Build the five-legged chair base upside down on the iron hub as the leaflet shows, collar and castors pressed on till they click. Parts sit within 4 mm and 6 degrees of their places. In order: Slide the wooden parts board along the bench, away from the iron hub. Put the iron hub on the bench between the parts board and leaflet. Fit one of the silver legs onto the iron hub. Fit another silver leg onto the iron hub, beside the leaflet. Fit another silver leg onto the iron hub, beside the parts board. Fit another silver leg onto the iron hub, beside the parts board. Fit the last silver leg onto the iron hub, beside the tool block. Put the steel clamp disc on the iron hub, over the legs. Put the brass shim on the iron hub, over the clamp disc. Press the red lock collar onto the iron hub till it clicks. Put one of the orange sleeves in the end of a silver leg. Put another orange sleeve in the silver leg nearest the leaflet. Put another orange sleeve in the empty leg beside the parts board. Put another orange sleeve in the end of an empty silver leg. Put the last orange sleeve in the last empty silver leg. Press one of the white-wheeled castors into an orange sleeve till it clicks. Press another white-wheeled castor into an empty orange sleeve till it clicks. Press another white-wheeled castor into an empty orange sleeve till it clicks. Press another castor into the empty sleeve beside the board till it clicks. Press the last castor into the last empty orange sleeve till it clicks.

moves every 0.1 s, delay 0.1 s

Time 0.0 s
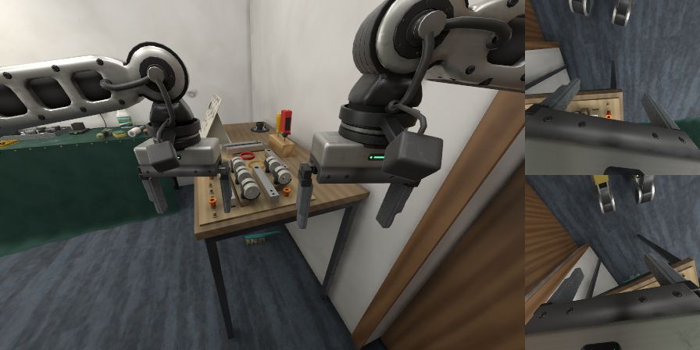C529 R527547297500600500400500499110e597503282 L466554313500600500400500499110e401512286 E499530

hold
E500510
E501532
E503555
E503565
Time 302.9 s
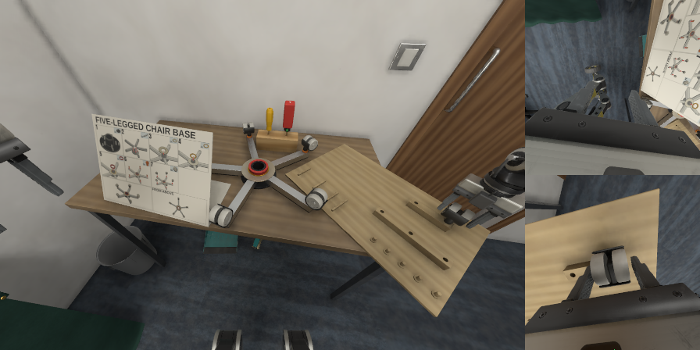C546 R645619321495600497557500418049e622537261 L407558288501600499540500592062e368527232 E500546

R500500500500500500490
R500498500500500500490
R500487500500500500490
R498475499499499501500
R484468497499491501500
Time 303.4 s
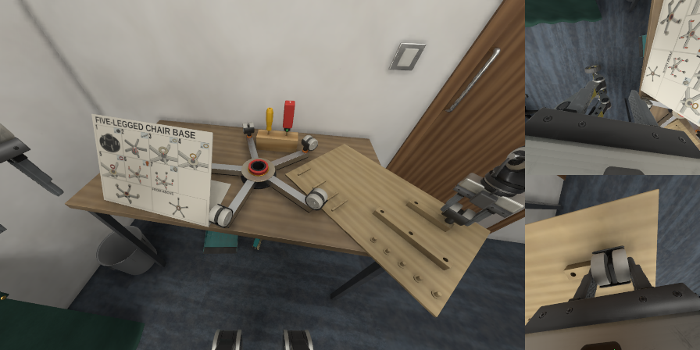C546 R645616321495600497557500418049e622535260 L407558288501600499540500592062e368527232 E500546

R468470495499482501500
R455480494500474500500
R446492492500468500500
R442501492500466500500
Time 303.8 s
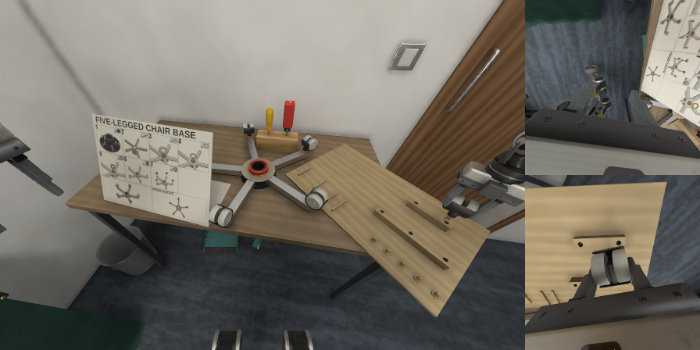C546 R630605319496600495579500438049e625532252 L407558288501600499540500592062e368527232 E500546

R441504492500466501500
R441505492500466501500e499498506
R443505492500467500500e498497511
R447504493500469500500
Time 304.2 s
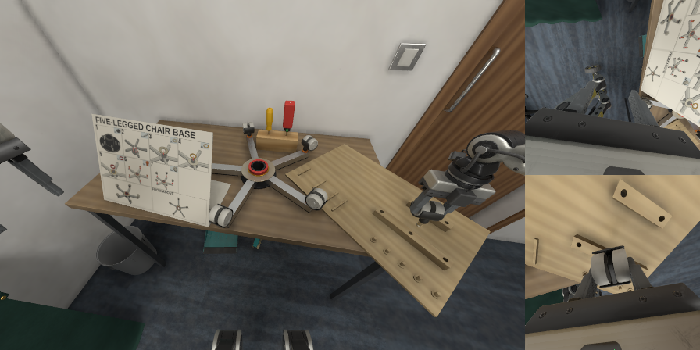C546 R605607315499600494599500485049e625531253 L407558288501600499540500592062e368527232 E500546

R454504493499473501500
R466503495499480501500
R478501497500488501500
R490500499500494500500
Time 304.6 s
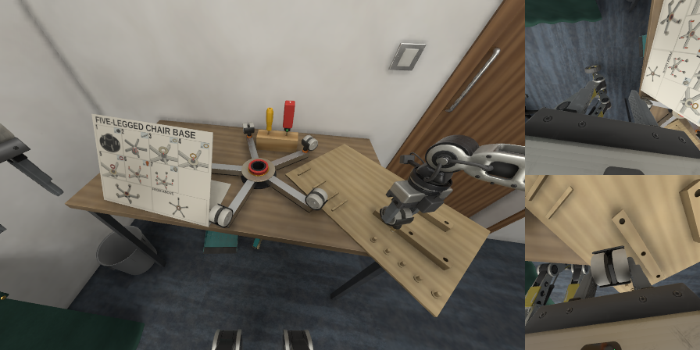C546 R587609313501600493598500520049e623532259 L407558288501600499540500592062e368527232 E500546

R497500500500498500500
R500500500
hold
B501500501
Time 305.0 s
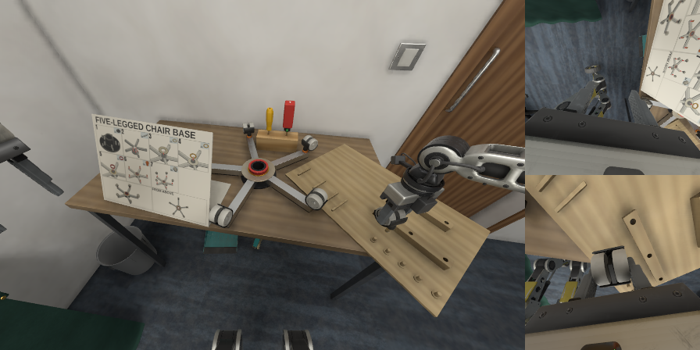C546 R586609313502600493597500524049e623532259 L407558288501600499540500592062e368527232 E500546

B507500509
B517500523
B530501539
R499500502 L499501501 B540502552
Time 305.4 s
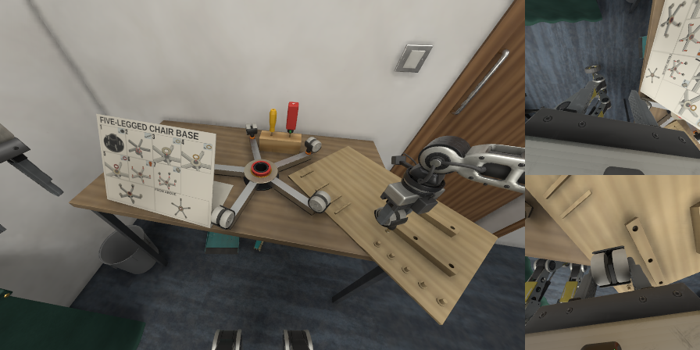C545 R586608313501600494597500523049e622532264 L407558288501600499540500592062e367527232 E500546

R499500502 B548503562
R499500501 B552503569
R499500501 B554503571
B552503568
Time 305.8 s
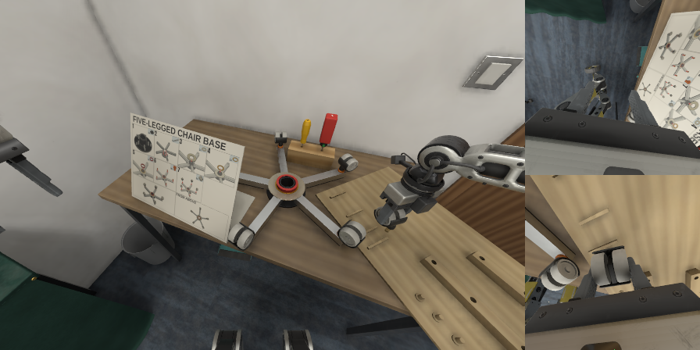C546 R586609313501600493597500523049e622532266 L407558288501600499540500592062e367527231 E500546

B546503561
B538502551
B528502538
R501499498 B517501522
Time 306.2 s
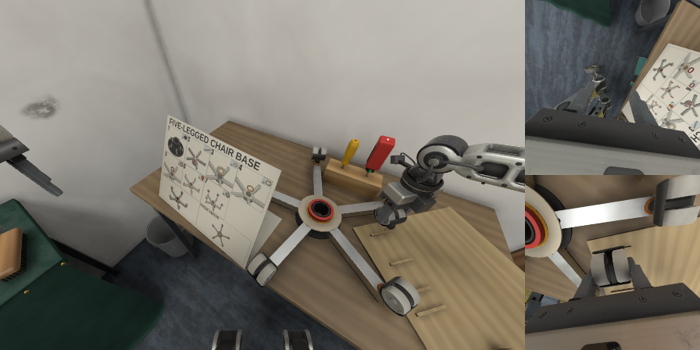C546 R586609313502600493597500523049e622532262 L407558288501600499540500592062e368526231 E500546

hold
R501499498 L501499499
hold
hold
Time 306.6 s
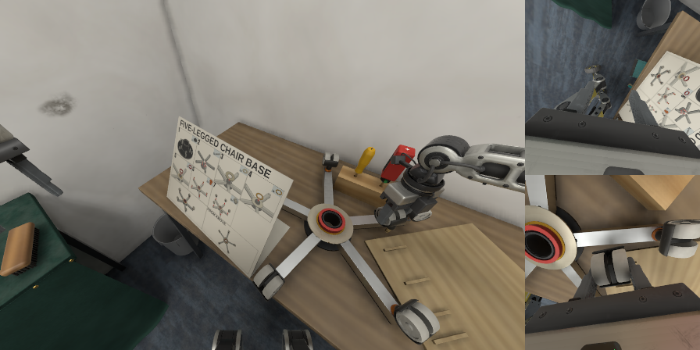C546 R586609313501600493597500523049e623532259 L407558288501600499540500592062e368527232 E500546

hold
hold
L500500500
hold
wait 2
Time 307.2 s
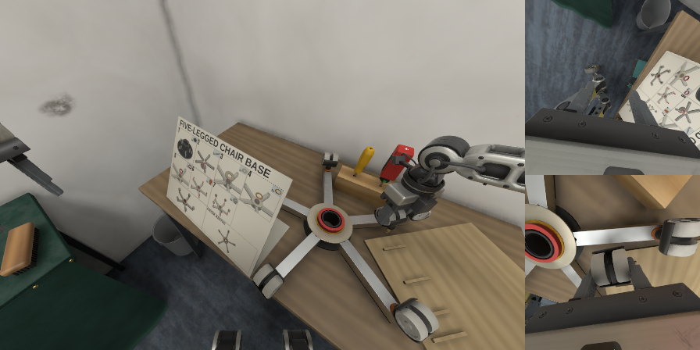C546 R586609313501600493597500523049e623532259 L407558288501600499540500592062e368527232 E500546

R490493504500497500500
R479487508499494500500
R465488514498491499500
R455493518498488499500
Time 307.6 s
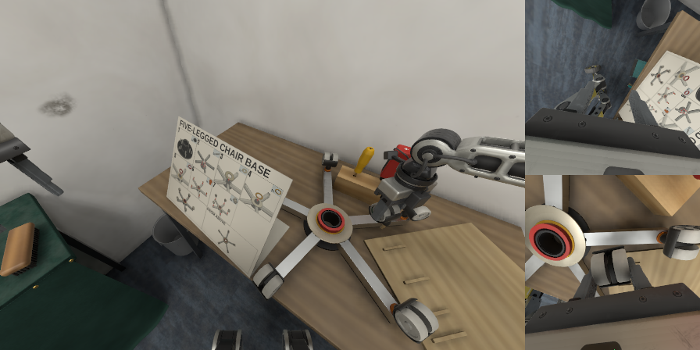C546 R577605316502600492595500531049e620531266 L407558288501600499540500592062e368527232 E500546

R449497521498486499500
R448499521498486499500
R448500521499486499500e463498543
R448500521499486500500
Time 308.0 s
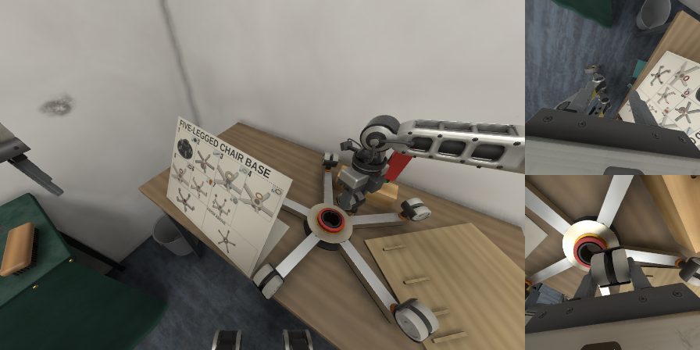C546 R555604325506599490587500550049e605531286 L407558288501600499540500592062e368527232 E500546

R448500521499486499500
R448501521498486499500
R448501521498486499500
R448500522499486499500
